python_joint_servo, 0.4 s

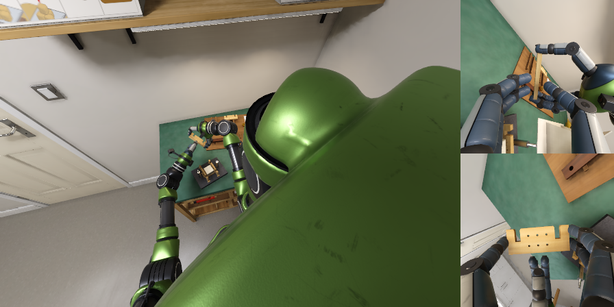R joints 36 -3 117 55 -66 130, 528 -374 1004, 49 17 -85, -83 -20 -52, 91, tips 0 -53 145, 12 55 146, -12 55 146. L joints -41 18 69 115 -49 39, 512 -327 1016, 39 -87 -31, -38 -46 80, 20, tips 0 19 145, 12 -18 147, -12 -18 147. Torso joints 690. Base. Head -54 57. Camera 74 -58 1681, 32 -43 -84, -81 -59 0
right.servo_j([0.633, -0.059, 2.047, 0.955, -1.154, 2.277])
right.gripper.move(0.091)
right.move_thumb(0.000, -0.053, 0.145)
right.move_index(0.012, 0.055, 0.146)
right.move_middle(-0.012, 0.055, 0.146)
left.servo_j([-0.716, 0.307, 1.209, 2.005, -0.857, 0.673])
left.gripper.move(0.020)
left.move_thumb(0.000, 0.019, 0.145)
left.move_index(0.012, -0.018, 0.147)
left.move_middle(-0.012, -0.018, 0.147)
torso.move(0.690)
base.move(0.000, 0.000, 0.000)
head.move(-0.936, 1.003)

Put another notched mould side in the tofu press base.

right.servo_j([0.635, -0.059, 2.046, 0.956, -1.156, 2.275])
right.gripper.move(0.076)
right.move_thumb(0.000, -0.042, 0.146)
right.move_index(0.012, 0.046, 0.148)
right.move_middle(-0.012, 0.045, 0.147)
left.servo_j([-0.739, 0.362, 1.099, 2.069, -0.857, 0.581])
left.move_index(0.012, -0.018, 0.146)
